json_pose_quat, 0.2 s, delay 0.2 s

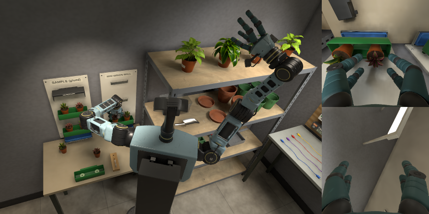R 167 -193 1157, 53 78 33, -65 13 75, 112, tips 19 -66 131, 19 66 131, -19 66 131, -19 -66 131. L 540 430 209, 26 16 -95, -52 86 0, 54, tips 19 35 131, 19 -35 131, -19 -35 131, -19 36 131. Base. Camera -650 2 1421, 75 5 -66, 16 -98 11
{"right": {"position": [0.167, -0.193, 1.157], "rotation": [0.478, -0.018, 0.580, 0.659], "gripper": 0.112, "thumb": [0.019, -0.066, 0.131], "index": [0.019, 0.066, 0.131], "middle": [-0.019, 0.066, 0.131], "ring": [-0.019, -0.066, 0.131]}, "left": {"position": [0.540, 0.430, 0.209], "rotation": [0.148, -0.264, 0.952, 0.041], "gripper": 0.054, "thumb": [0.019, 0.035, 0.131], "index": [0.019, -0.035, 0.131], "middle": [-0.019, -0.035, 0.131], "ring": [-0.019, 0.036, 0.131]}, "base": [0.000, 0.000, 0.000]}

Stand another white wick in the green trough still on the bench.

{"right": {"position": [0.168, -0.193, 1.157]}, "left": {"position": [0.485, 0.410, 0.200], "rotation": [0.126, -0.205, 0.970, 0.026], "gripper": 0.033, "thumb": [0.019, 0.023, 0.131], "index": [0.019, -0.023, 0.131], "middle": [-0.019, -0.023, 0.131], "ring": [-0.019, 0.024, 0.131]}}
